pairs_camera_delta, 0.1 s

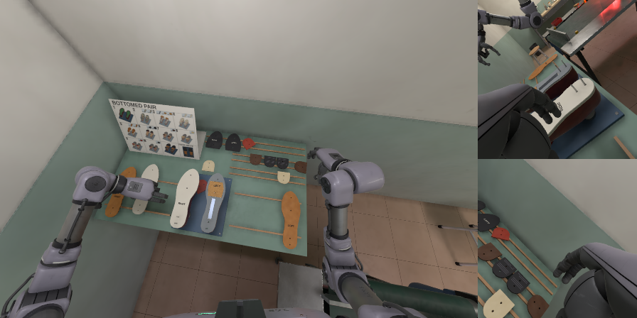R 299 30 635, 0 39 92, -4 -92 39, 71, tips 15 4 125, 24 89 125, 5 89 125, -11 40 66, -27 38 59. L -358 160 670, 1 36 93, -98 -16 8, 74, tips 15 -2 124, 25 -91 125, 5 -92 125, -11 -40 66, -27 -38 59. Base. Camera 1652, 0 -39 -92

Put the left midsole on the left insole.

R: position x=+0 y=-1 z=+0 thumb thumb_x=+0 thumb_y=+0 thumb_z=+0 index index_x=+0 index_y=+0 index_z=+0 middle middle_x=+0 middle_y=+0 middle_z=+0 ring ring_x=+0 ring_y=+0 ring_z=+0 little little_x=+0 little_y=+0 little_z=+0 | L: position x=+0 y=-1 z=+0 rotation rx=+0.1 ry=+0.0 rz=+0.0 grip=-1 thumb thumb_x=+0 thumb_y=+0 thumb_z=+0 index index_x=+0 index_y=+0 index_z=+0 middle middle_x=+0 middle_y=+0 middle_z=+0 ring ring_x=+0 ring_y=+0 ring_z=+0 little little_x=+0 little_y=+0 little_z=+0 | base forward=+2 left=+54 turn_left=-1.6
